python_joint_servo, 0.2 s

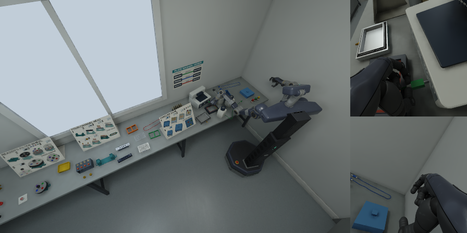R joints 23 43 0 115 38 -96 -3, 527 -231 334, 43 28 -86, 87 14 48, 36, tips 15 12 112, 15 82 113, 6 43 74, -10 40 66, -21 39 59. L joints 10 50 15 47 -42 -88 110, 590 464 37, 35 5 -93, 56 -81 17, 0, tips 17 -37 105, 22 -54 107, 6 -43 66, -10 -40 59, -21 -40 54. Torso joints 580. Base. Camera -682 1164 1580, 59 -10 -80, -18 -98 -1
right.servo_j([0.394, 0.757, -0.003, 2.001, 0.670, -1.680, -0.051])
right.gripper.move(0.036)
right.move_thumb(0.015, 0.012, 0.112)
right.move_index(0.015, 0.082, 0.113)
right.move_middle(0.006, 0.043, 0.074)
right.move_ring(-0.010, 0.040, 0.066)
right.move_little(-0.021, 0.039, 0.059)
left.servo_j([0.176, 0.873, 0.266, 0.828, -0.739, -1.527, 1.923])
left.gripper.move(0.000)
left.move_thumb(0.017, -0.037, 0.105)
left.move_index(0.022, -0.054, 0.107)
left.move_middle(0.006, -0.043, 0.066)
left.move_ring(-0.010, -0.040, 0.059)
left.move_little(-0.021, -0.040, 0.054)
torso.move(0.580)
base.move(0.000, 0.000, 0.000)

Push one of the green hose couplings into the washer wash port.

right.servo_j([0.390, 0.757, -0.006, 1.993, 0.665, -1.674, -0.052])
right.move_thumb(0.014, 0.012, 0.112)
right.move_middle(0.006, 0.043, 0.075)
right.move_ring(-0.010, 0.041, 0.065)
left.servo_j([0.192, 0.949, 0.264, 0.715, -0.755, -1.515, 1.970])
left.move_thumb(0.019, -0.046, 0.101)
left.move_index(0.021, -0.044, 0.101)
left.move_middle(0.006, -0.043, 0.064)
left.move_ring(-0.010, -0.041, 0.057)
left.move_little(-0.021, -0.040, 0.053)
